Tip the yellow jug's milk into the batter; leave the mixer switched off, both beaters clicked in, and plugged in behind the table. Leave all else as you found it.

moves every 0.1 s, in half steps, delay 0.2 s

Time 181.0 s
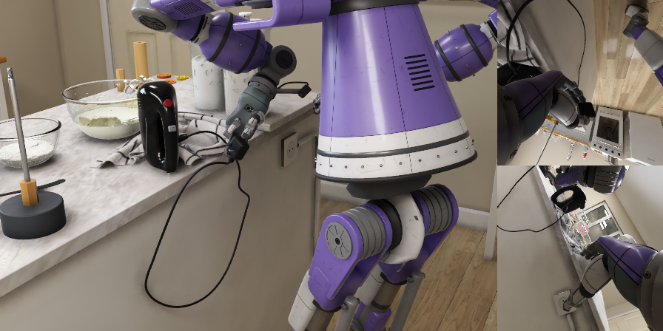C521 R555612623453576545412457480096t515488623i521606624m504606625r487607622e654539590 L494606542471515405547416473031t514478624i524434625m507428625r490457556e460536561

L505608528479550484500
L505606528481550485500e575578499
L505608528481550485500e570588479
L503608528479552484500e568592462
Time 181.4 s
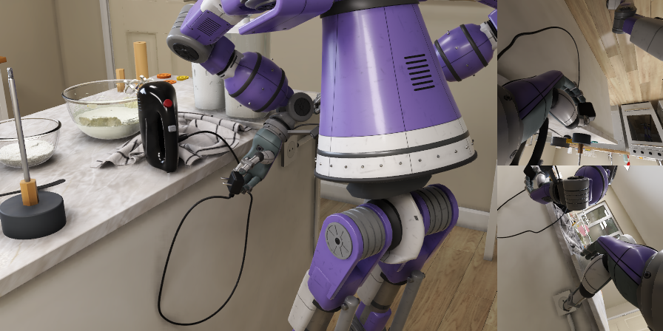C521 R555612623453575545412457480096t515488623i521606624m504606625r487607622e654539590 L494628549441505420527407474031t514478624i524434625m507428625r490457556e476553564

L502598523481546487500e563580459
L500564515488530491500t502480495e541550471
hold
hold
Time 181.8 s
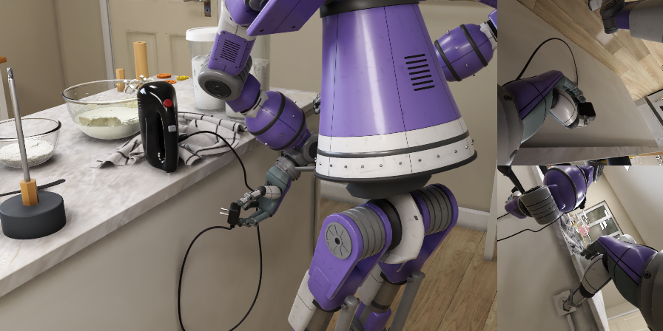C521 R555612623453576545412457480096t515488623i521606624m504606625r487607622e654539591 L495647555419502441512402482031t514478624i524434625m507428625r490457556e490569557

Lt500486497i500503499m499512496
L500500500502502501500
L500500500
L500500500500500500500
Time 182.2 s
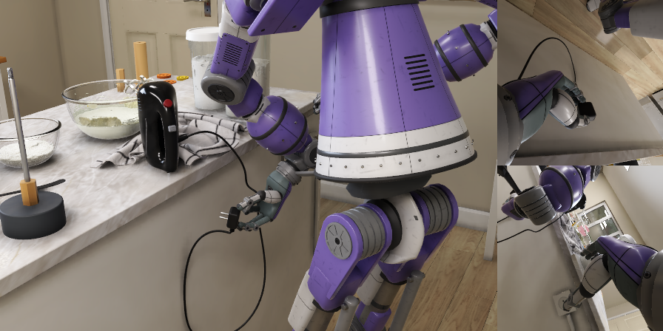C521 R555612623453575545412457480096t515488623i521606624m504606625r487607622e654539591 L494648555419503442511402481032t515478624i524434625m506428626r490457556e489569557

hold
hold
hold
hold
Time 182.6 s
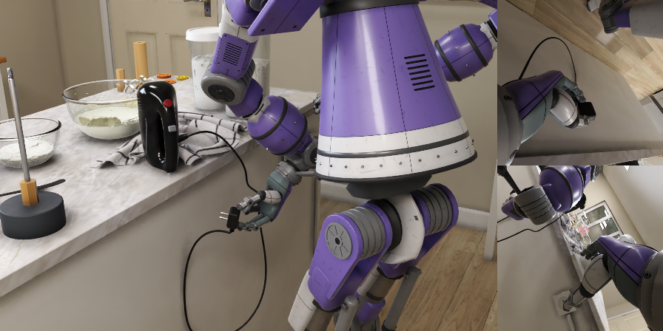C521 R555612623453575545412457480096t515488623i521606624m504606625r487607622e654539591 L494648555419503442511402481032t515478624i524434625m506428626r490457556e489569557

hold
B500498501
B501494501
B502491502
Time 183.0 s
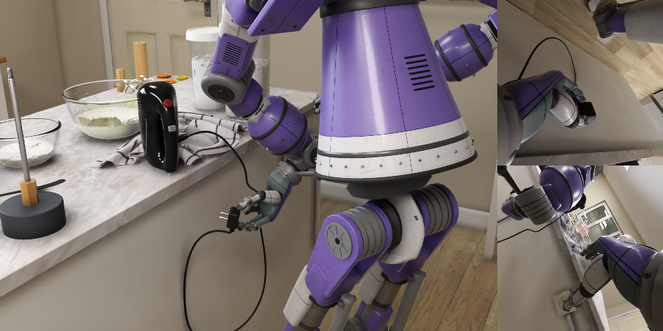C521 R555612623453575545412457480096t515488623i521606624m504606625r487607622e654539591 L494648555419503442511402481032t515478624i524434625m506428626r490457556e489569557

B502489503
B502486504
B502484504
B503481504
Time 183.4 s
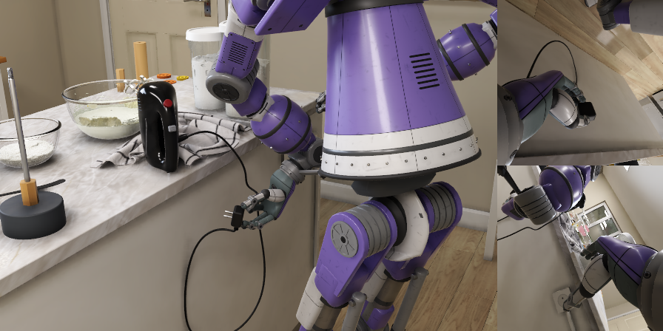C521 R558612626452575545412457479096t515488623i521606624m504606625r487607622e657539595 L497648558419503441511402481032t515478624i524434625m506428626r490457556e492569560

Lt500485496i499505499m500513495 B504479505
Lt500482496i499506499m500514495 B504476506
Lt501480495m500515494 B504474507
Lm500515495 B505472507
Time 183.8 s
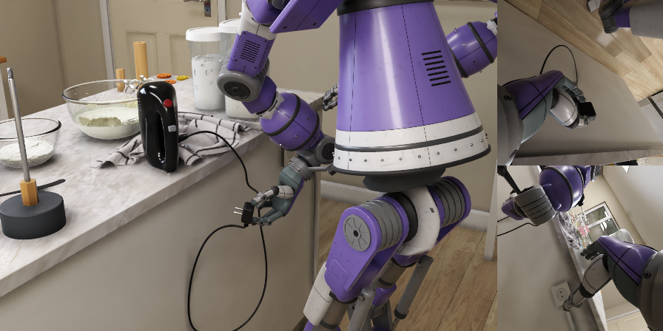C521 R563612632452575544413457478096t515488623i521606624m504606625r487607622e663539602 L504648563420503440511402481031t515478624i524434625m506428625r490457556e499569565

Li499506498 B505470507
B505468508
B505467509
B506465509
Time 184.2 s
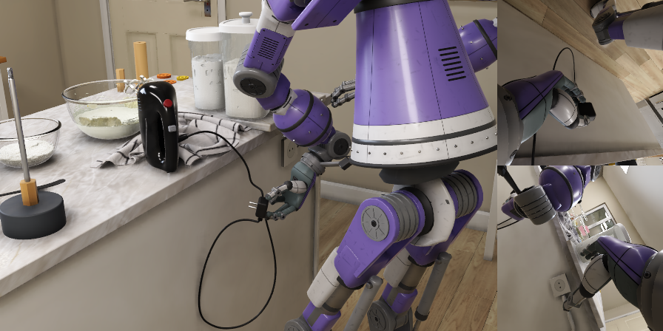C521 R570612641451575543413457476096t515488623i521606624m504606625r487607622e671539613 L512648570421503438512402481031t515478624i524435625m506428625r490457556e507569572

B506463509
B506463509
B507461509
B507460510
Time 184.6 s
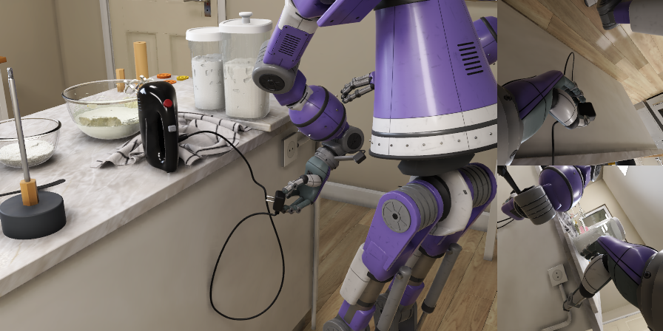C521 R579612652449575542414457474096t515488623i521606624m504606625r487607622e680539626 L523648580423503436512402481031t515478624i524435625m506428625r490457556e518569581

B507460510
B507460510
B507460510
B507459510
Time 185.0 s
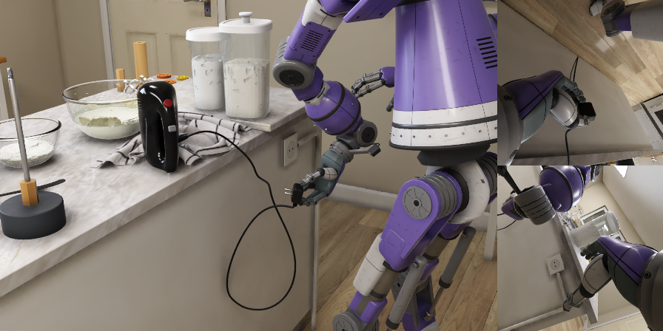C521 R588612664448575540415457471096t515488623i521606624m504606625r487607622e690539642 L534648590425503434513402482031t515478624i524435625m506428625r490457556e529569592

B507459510
B506460510
B506461510
B507461510
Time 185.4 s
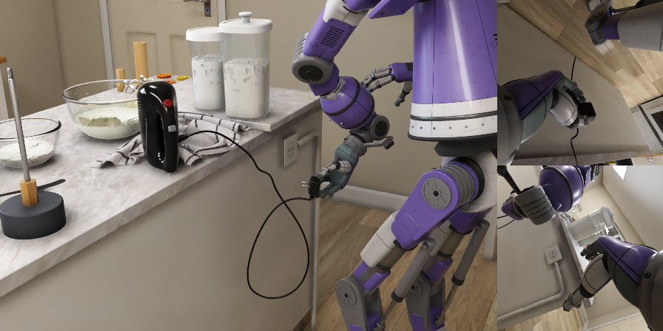C521 R597612677447575539415457469096t515488623i521606624m504606625r487607622e699539658 L545648602427503432513402482031t515478624i524435625m506428625r490457556e540569603

B507461510
B506462509
B506463509
B506465509
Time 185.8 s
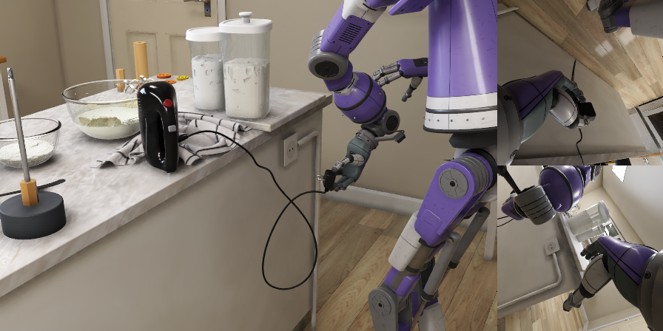C521 R605612689446575537416457466096t515488623i521606624m504606625r487607622e708539673 L555648613429503430514402483031t515478624i524435625m506428625r490457556e550569614

B506466509
B505468508
B505470507
B505472507
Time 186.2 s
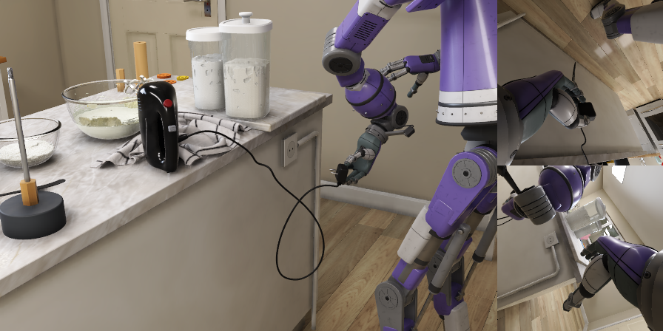C521 R611612700445575536417457464096t515488623i521606624m504606625r487607622e715539687 L564648622431503428514402483031t515478624i524435625m506428625r490457556e559569623

B504474507
B504476506
B504478505
B503480505
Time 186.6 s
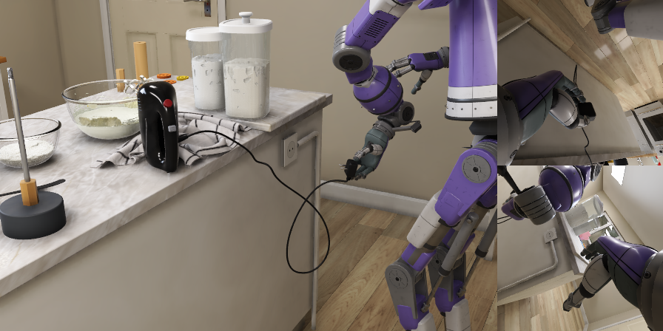C521 R617612709444575535418457463096t515488623i521606624m504606625r487607622e720539698 L571648630432503426515402483031t515478624i524435625m506428625r490457556e565569631

B502483504
B502486503
B502488503
B502491503
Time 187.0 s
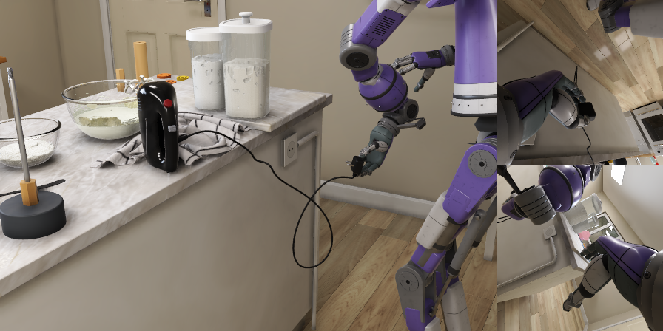C521 R620612715444575534418457462096t515488623i521606624m504606625r487607622e724539704 L575648635433503426515402483031t515478624i524435625m506428625r490457556e570569636

B501494502
B501496501
hold
hold
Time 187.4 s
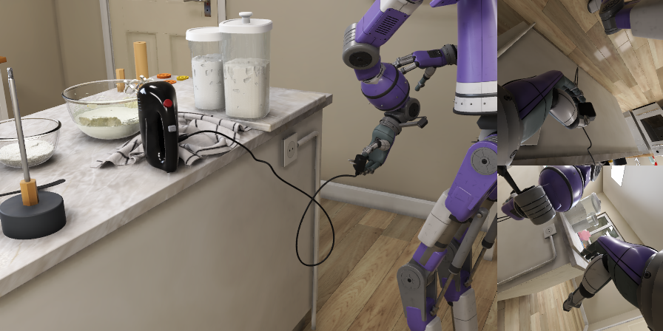C521 R621612717444575534419457461096t515488623i521606624m504606625r487607622e725539708 L577648638434503425515402483031t515478624i524435625m506428625r490457556e571569638

hold
hold
hold
hold
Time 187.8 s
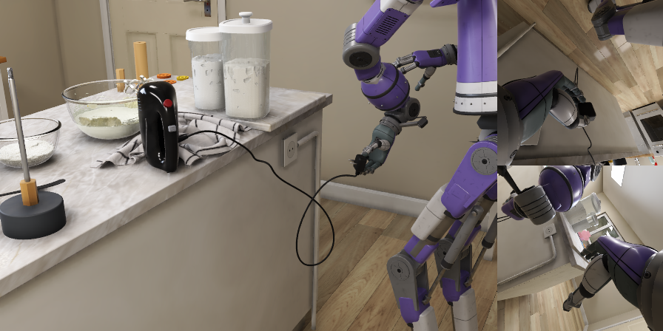C521 R621612717444575534419457461096t515488623i521606624m504606625r487607622e725539708 L577648638434503425515402483031t515478624i524435625m506428625r490457556e571569638

hold
hold
hold
hold
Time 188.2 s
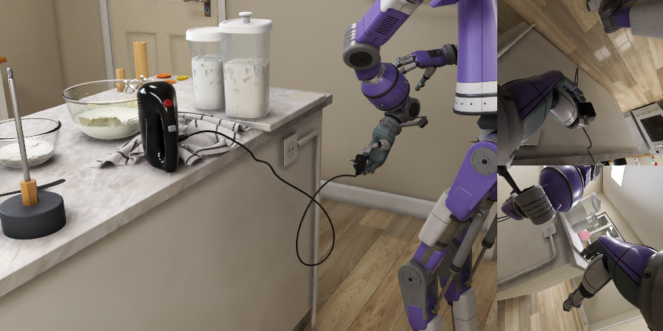C521 R621612717444575534419457461096t515488623i521606624m504606625r487607622e725539708 L577648638434503425515402483031t515478624i524435625m506428625r490457556e571569638

hold
hold
hold
hold
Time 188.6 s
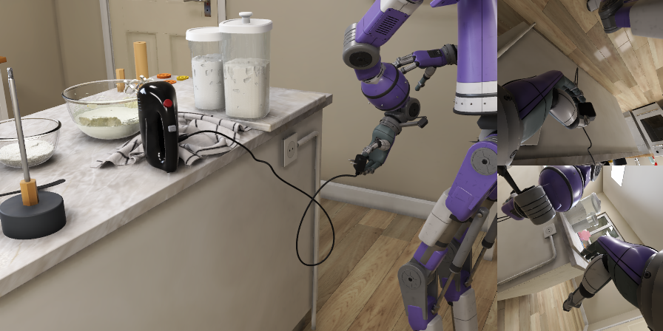C521 R621612717444575534419457461096t515488623i521606624m504606625r487607622e725539708 L577648638434503425515402483031t515478624i524435625m506428625r490457556e571569638

hold
hold
hold
hold
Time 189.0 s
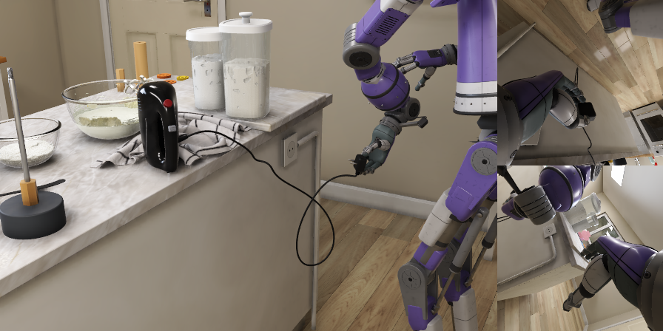C521 R621612717444575534419457461096t515488623i521606624m504606625r487607622e725539708 L577648638434503425515402483031t515478624i524435625m506428625r490457556e571569638

hold
hold
hold
hold
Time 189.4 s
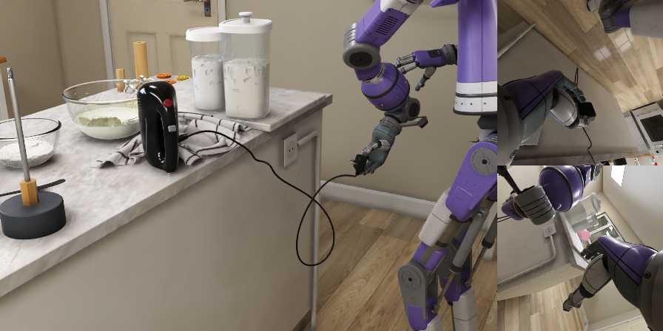C521 R621612717444575534419457461096t515488623i521606624m504606625r487607622e725539708 L577648638434503425515402483031t515478624i524435625m506428625r490457556e571569638

hold
Li498507498m500514495
hold
hold
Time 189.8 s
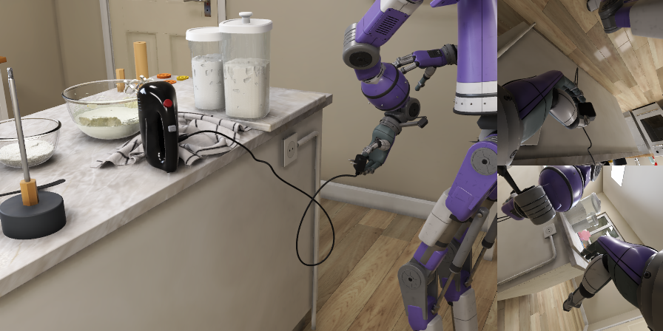C521 R621612717444575534419457461096t515488623i521606624m504606625r487607622e725539708 L577648638434503425515402483031t515478624i524435625m506428625r490457556e571569638

hold
hold
hold
hold
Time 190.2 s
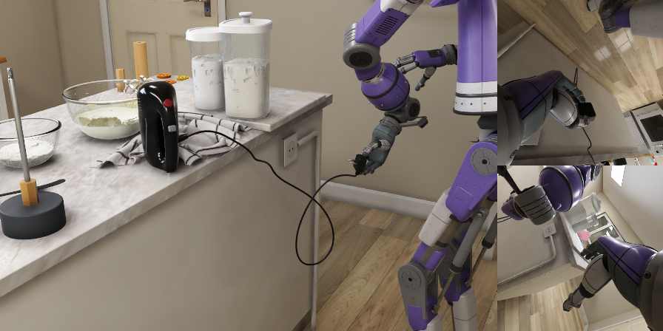C521 R621612717444575534419457461096t515488623i521606624m504606625r487607622e725539708 L577648638434503425515402483031t515478624i523434625m507428625r490457556e571569638

hold
hold
hold
hold
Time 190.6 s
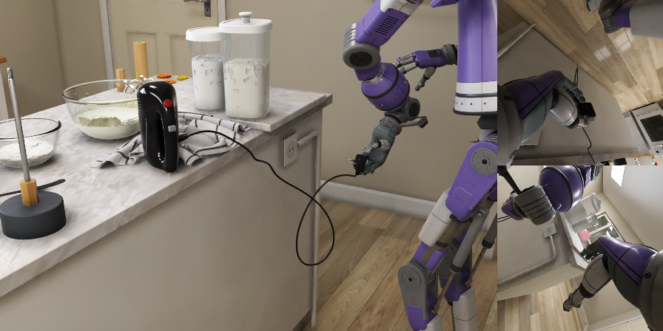C521 R621612717444575534419457461096t515488623i521606624m504606625r487607622e725539708 L577648638434503425515402483031t515478624i523434625m507428625r490457556e571569638

hold
hold
hold
hold
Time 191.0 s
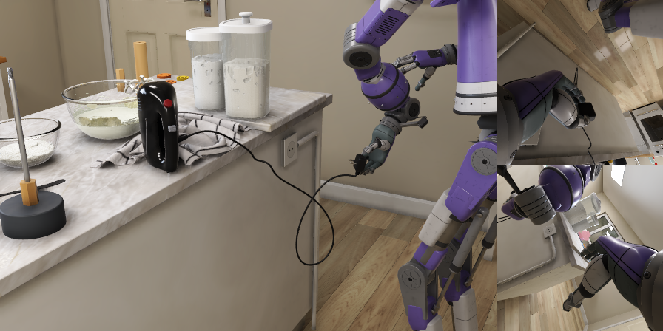C521 R621612717444575534419457461096t515488623i521606624m504606625r487607622e725539708 L577648638434503425515402483031t515478624i523434625m507428625r490457556e571569638

hold
hold
hold
hold
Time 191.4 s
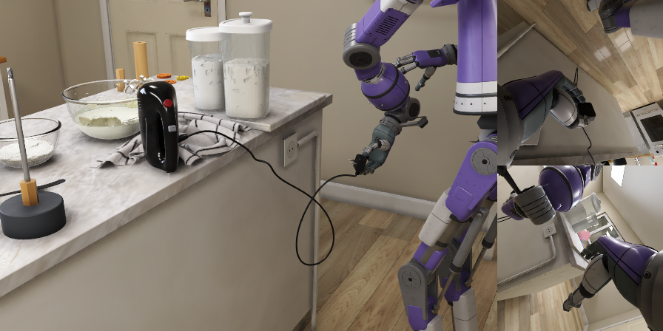C521 R621612717444575534419457461096t515488623i521606624m504606625r487607622e725539708 L577648638434503425515402483031t515478624i523434625m507428625r490457556e571569638

hold
hold
hold
hold
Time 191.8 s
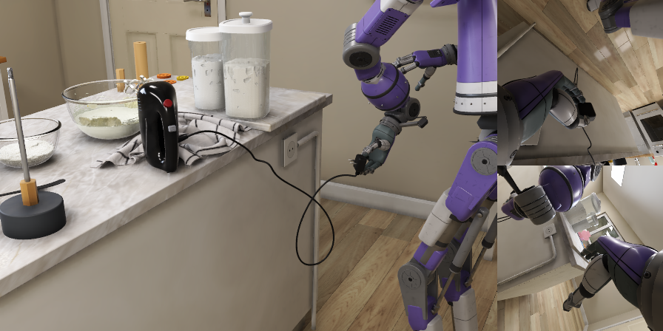C521 R621612717444575534419457461096t515488623i521606624m504606625r487607622e725539708 L577648638434503425515402483031t515478624i523434625m507428625r490457556e571569638

hold
hold
hold
hold
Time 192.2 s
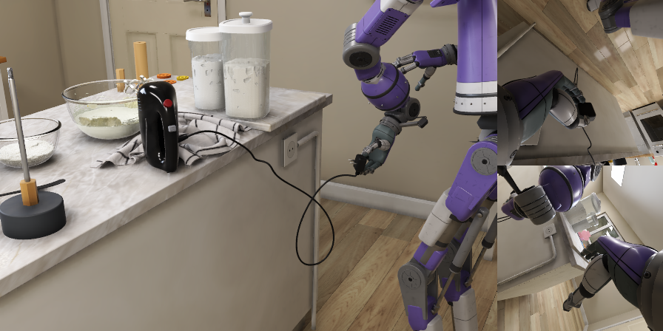C521 R621612717444575534419457461096t515488623i521606624m504606625r487607622e725539708 L577648638434503425515402483031t515478624i523434625m507428625r490457556e571569638

hold
hold
hold
hold
